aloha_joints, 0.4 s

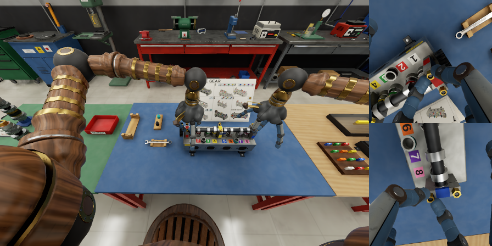R joints 63 103 -93 121 99 -81 104, 582 -292 178, 0 0 -100, 67 -74 0, 9, tips 0 -14 178, 119 0 176, 0 14 179, -116 0 177. L joints 35 100 -91 123 98 -88 19, 522 71 179, -1 8 -100, -36 93 8, 9, tips 0 14 179, 115 0 177, 0 -14 179, -116 0 177. Torso joints 266. Base. Head 10 48. Camera 115 12 689, 65 12 -75, 18 -98 0
[0.605, 1.752, -1.588, 2.154, 1.719, -1.541, 0.336, 0.04, 0.000, 0.014, 0.179, 0.115, 0.000, 0.177, 0.000, -0.014, 0.179, -0.116, 0.000, 0.177, 1.097, 1.793, -1.619, 2.104, 1.734, -1.414, 1.821, 0.04, 0.000, -0.014, 0.178, 0.119, 0.000, 0.176, 0.000, 0.014, 0.179, -0.116, 0.000, 0.177, 0.266, 0.000, 0.000, 0.000, 0.176, 0.841]

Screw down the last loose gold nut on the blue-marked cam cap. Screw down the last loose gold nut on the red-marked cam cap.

[0.602, 1.779, -1.603, 2.151, 1.737, -1.517, 0.797, 0.06, 0.000, 0.016, 0.179, 0.115, 0.000, 0.177, 0.000, -0.016, 0.179, -0.116, 0.000, 0.177, 1.098, 1.770, -1.599, 2.103, 1.726, -1.442, 1.396, 0.06, 0.000, -0.017, 0.178, 0.119, 0.000, 0.176, 0.000, 0.016, 0.178, -0.116, 0.000, 0.177, 0.267, 0.000, 0.000, 0.000, 0.176, 0.841]
